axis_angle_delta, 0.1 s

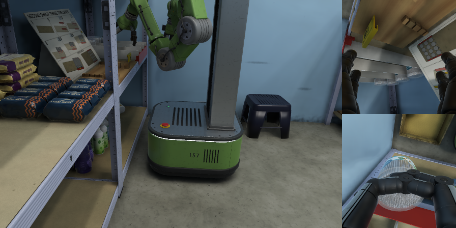R 180 -450 521, 18 -16 -97, -20 96 -20, 0, tips 18 27 96, 18 -4 118, -18 49 147, -18 -49 147. L 392 -85 610, 46 -43 -78, 79 59 13, 126, tips 18 74 147, 18 -74 147, -18 -74 147, -18 74 147. Base. Camera 68 1320 817, 4 -92 -39, -100 -5 3

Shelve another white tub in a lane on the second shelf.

right position: 4.2 -1.6 5.2; rotation: 0.07 -0.99 0.08 17.1; thumb: 0.0 0.2 0.5; index: 0.0 -0.9 -0.9; middle: 0.0 -1.6 0.0; ring: 0.0 1.6 0.0
left position: 0.0 0.0 0.0; rotation: 0.71 -0.70 -0.05 0.1; index: 0.0 0.0 0.0; middle: 0.0 0.1 0.0; ring: 0.0 0.1 0.0
